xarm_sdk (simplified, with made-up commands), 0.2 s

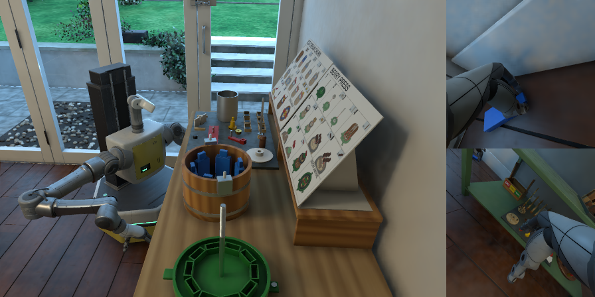R 460 -407 350, 0 0 -100, 68 73 0, 104, tips 9 -10 133, 25 112 135, 6 113 135, -11 113 131. L 548 782 17, 0 0 -100, -46 -89 0, 15, tips 15 -29 134, 17 -74 136, 7 -47 80, -11 -44 72. Base. Camera 1353 -1054 1463, -49 72 -50, 82 57 2
right.set_servo_cartesian([460.1, -407.0, 350.5, 180.0, 0.0, 136.9])
right.set_gripper_position(850)
right.move_thumb(8.7, -10.1, 133.0)
right.move_index(24.9, 112.3, 134.9)
right.move_middle(6.5, 112.7, 135.3)
right.move_ring(-11.4, 113.2, 131.3)
left.set_servo_cartesian([548.2, 781.7, 17.1, -179.9, -0.2, -27.1])
left.set_gripper_position(123)
left.move_thumb(15.0, -29.2, 134.3)
left.move_index(16.6, -73.6, 135.8)
left.move_middle(6.6, -47.2, 80.0)
left.move_ring(-10.8, -43.6, 71.6)
base.move(0.0, 0.0, 0.0)

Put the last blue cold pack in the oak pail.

right.set_servo_cartesian([460.0, -407.1, 350.4, 180.0, -0.1, 136.9])
right.move_thumb(8.8, -9.9, 133.1)
right.move_index(24.9, 112.2, 134.9)
right.move_middle(6.5, 112.7, 135.4)
right.move_ring(-11.4, 113.0, 131.4)
left.set_servo_cartesian([548.3, 781.9, 17.3, -179.9, -0.2, -27.1])
left.set_gripper_position(78)
left.move_thumb(16.0, -33.1, 134.3)
left.move_index(16.6, -68.5, 135.8)
left.move_middle(6.5, -47.2, 80.1)
left.move_ring(-10.8, -43.8, 71.5)
